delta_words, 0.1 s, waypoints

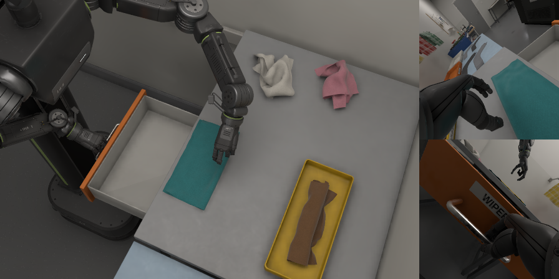R -395 1437 728, 26 96 -9, 90 -28 -32, 0, tips 13 32 105, 20 45 106, 5 40 104, -8 36 47, -18 35 43. L 28 1221 607, 0 100 0, 33 0 94, 50, tips 12 -8 105, 20 -70 106, 5 -71 105, -8 -34 55, -18 -33 50. Base. Camera 2172, -1 88 47, 100 1 0

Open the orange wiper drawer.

R left 1 up 1 tipaway 0t499499499i499501499m500501499r500499501l500500500 L left 1 open 1t500500500i500500500m500500500r500500500l500500500 B500500500
